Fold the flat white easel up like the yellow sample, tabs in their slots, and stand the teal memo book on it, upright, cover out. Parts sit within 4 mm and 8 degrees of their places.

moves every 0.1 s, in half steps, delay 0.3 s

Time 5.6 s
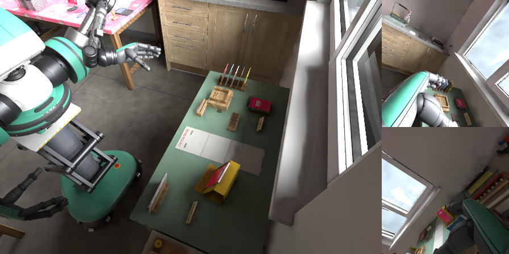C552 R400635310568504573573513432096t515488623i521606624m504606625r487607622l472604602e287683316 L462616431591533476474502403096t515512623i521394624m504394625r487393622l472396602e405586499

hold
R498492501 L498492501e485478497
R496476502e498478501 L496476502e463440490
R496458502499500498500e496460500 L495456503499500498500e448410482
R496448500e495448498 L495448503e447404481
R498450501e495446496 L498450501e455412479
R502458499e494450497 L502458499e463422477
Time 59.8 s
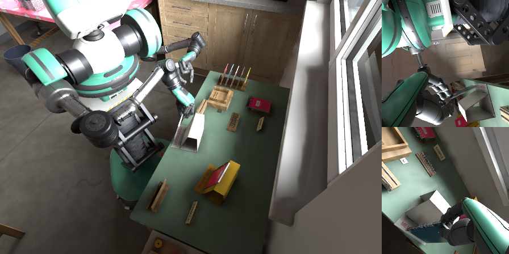C552 R489670407476594475595518474000t515541624i524554625m506555625r490543556l478542550e429626355 L494663454523554419592516536018t515470624i524437626m506436625r490460566l479461559e436669527

R515504499500502491500
R529508498498506483500
R523510497
R512512498
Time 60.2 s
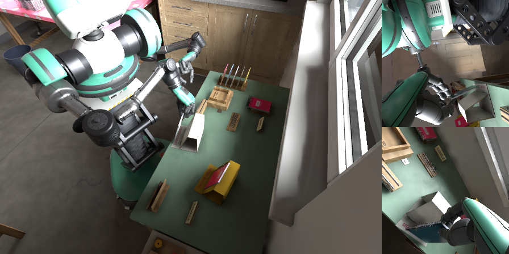C552 R490670407477594475595517474000t515540624i524554625m506555625r490543556l478542550e429626355 L494663454523554419592516536018t515470624i524437626m506436625r490460566l479461559e436669527

R504512500499500498500
R500510500
R500506500
hold
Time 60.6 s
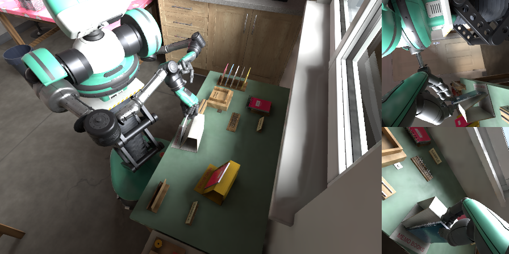C552 R494673406482595474595510471000t515540624i524554625m506555625r490543556l478542550e429627355 L494663454523554419592516536018t515470624i524437626m506436625r490460566l479461559e436669527

R499502498t503517494i498489496m500493497
Rt503519492i497488495m500491496
Rt503515494i498491496m500493497
Rt501505498i499497499m499498499
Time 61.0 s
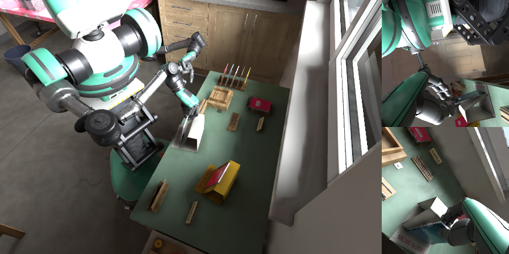C552 R494673406483595474595509471000t515540624i524554625m506555625r490543556l478542550e429627356 L494663454523554419592516536018t515470624i524437626m506436625r490460566l479461559e436669527

Rt500499500i500501500m499501500
Rt500499500i500502500m499502500
Rt500498500i500502500m500502500
Rt500498500i500502500m500503500
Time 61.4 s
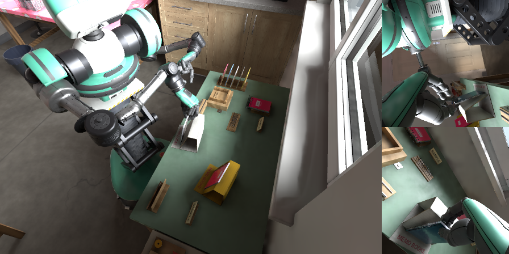C552 R494673406483595474595509471001t515539624i524555625m506556625r490543556l478542550e429627356 L494663454523554419592516536018t515470624i524437626m506436625r490460566l479461559e436669527

Rt500494500i500505500m500505500r500499501l500499501
Rm500504500r500500503l501497503
Rr500499504l500499504
Rr500497504l501498504
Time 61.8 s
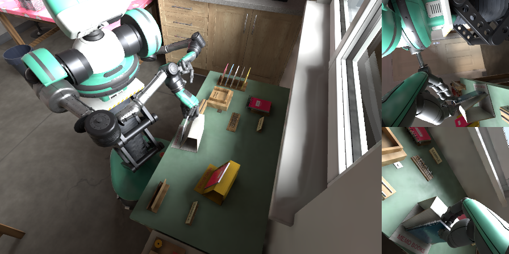C552 R494674406483595474595509471007t515536624i524558625m506560625r490543556l478542551e429628355 L494663454523554419592516536018t515470624i524437626m506436625r490460566l479461559e436669527

R502500499m501500500r500498506l500499505
R510498497t500499500r500500504
R518498495r500501504l500500503
R520498496r500500502l501500502
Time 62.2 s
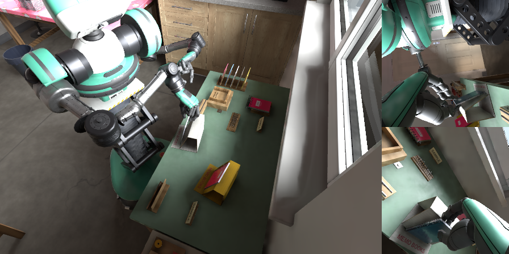C552 R494674406483595474595509471014t515533624i524561625m506562625r490540561l478539556e429628355 L494663454523554419592516536018t515470624i524437626m506436625r490460566l479461559e436669527

R520498496
R516496496r500499501
R512494496
R507484496
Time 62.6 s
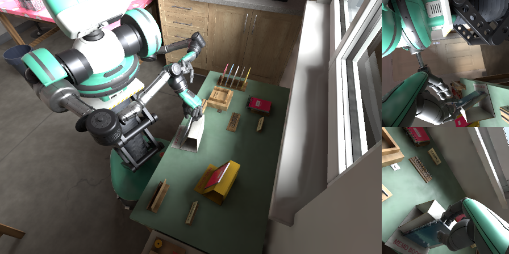C552 R498674405483595474595510471015t515532624i524561625m507562625r490541565l479539559e430627357 L494663454523554419592516536018t515470624i524437626m506436625r490460566l479461559e436669527

R502470495e502466495
R489446492e496448484
R474426489e491450478
R452420482e478446466
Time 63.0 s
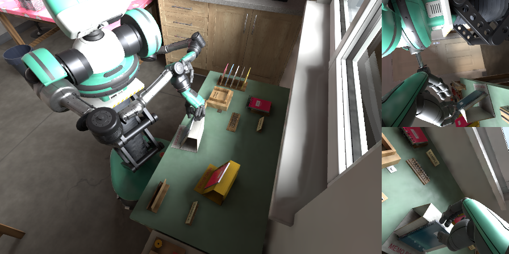C552 R500670404483595474595509471015t515532624i524561625m507562625r490540566l479539559e431624357 L494663454523554419592516536018t515470624i524437626m506436625r490460566l479461559e436669527

R435424475e465428460
R437442475e460428462
R450464479e465446473
R473484487e478468484
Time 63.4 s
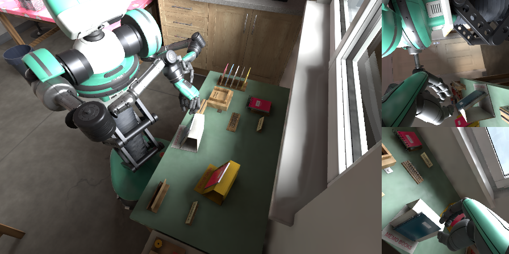C552 R491654400484595474595509471015t515532624i524561625m507562625r490540566l479539559e426611350 L494663454523554419592516536018t515470624i524437626m506436625r490460566l479461559e436669527

R491496496
hold
hold
hold
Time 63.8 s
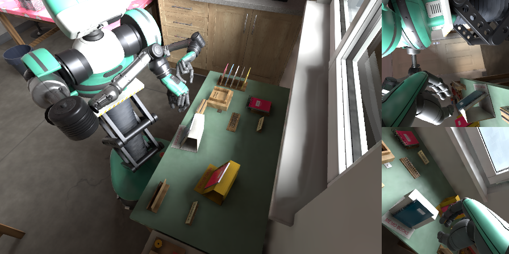C552 R484649398483595474595509471015t515532624i524561625m507562625r490540566l479539559e421603346 L494663454523554419592516536018t515470624i524437626m506436625r490460566l479461559e436669527

hold
hold
hold
hold
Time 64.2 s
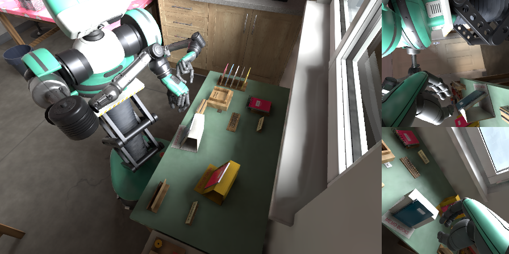C552 R484649398483595474595509471015t515532624i524561625m507562625r490540566l479539559e421603346 L494663454523554419592516536018t515470624i524437626m506436625r490460566l479461559e436669527

hold
hold
hold
hold
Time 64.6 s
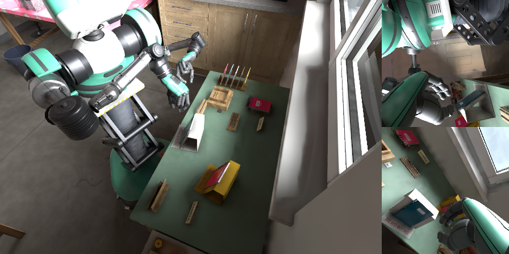C552 R484649398483595474595509471015t515532624i524561625m507562625r490540566l479539559e421603346 L494663454523554419592516536018t515470624i524437626m506436625r490460566l479461559e436669527

hold
hold
hold
hold
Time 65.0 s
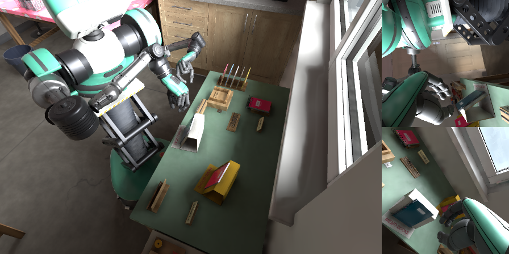C552 R484649398483595474595509471015t515532624i524561625m507562625r490540566l479539559e421603346 L494663454523554419592516536018t515470624i524437626m506436625r490460566l479461559e436669527

done
